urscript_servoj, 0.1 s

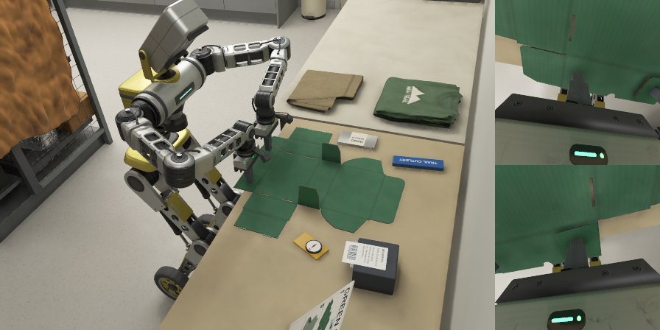R joints 89 29 -99 112 -94 81 -98, 371 -69 821, 0 0 -100, 3 -100 0, 0. L joints 92 37 -101 118 -93 80 -97, 363 106 832, 0 0 -100, 3 -100 0, 0. Torso joints 328. Base. Camera 1006 -1094 1889, -41 65 -64, 89 45 -10
servoj([1.5559, 0.5040, -1.7343, 1.9550, -1.6472, 1.4178, -1.7121]) # right
rq_move(255) # right
servoj([1.6143, 0.6412, -1.7667, 2.0560, -1.6187, 1.4011, -1.6968]) # left
rq_move(255) # left
set_torso([0.328])
set_base([0.000, 0.000, 0.0000])

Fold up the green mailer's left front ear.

servoj([1.5357, 0.4989, -1.7530, 1.9433, -1.6695, 1.4014, -1.7149]) # right
servoj([1.6404, 0.8277, -1.7965, 2.1180, -1.6178, 1.3956, -1.8225]) # left
set_torso([0.332])
set_base([0.000, 0.000, 0.0006])
